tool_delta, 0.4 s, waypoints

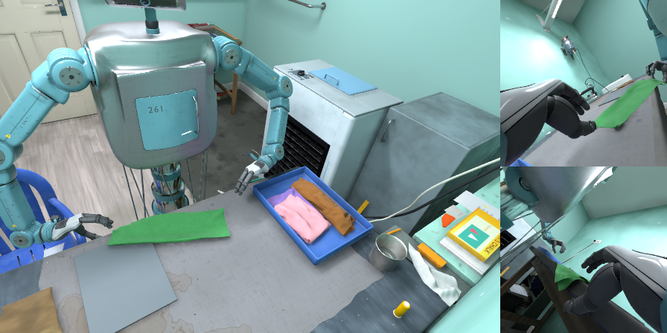R -420 819 598, 84 53 9, 53 -85 6, 75, tips 15 2 124, 21 92 125, 4 91 126. L 30 735 746, -46 68 -57, 22 71 67, 25, tips 15 -27 124, 21 -66 125, 4 -67 125. Base. Camera 814, 6 64 77, 100 -9 0

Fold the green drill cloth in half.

R497514538500500500501t500500500i500500500m500500500 L500500500500500500501t500500500i500499500m500500500
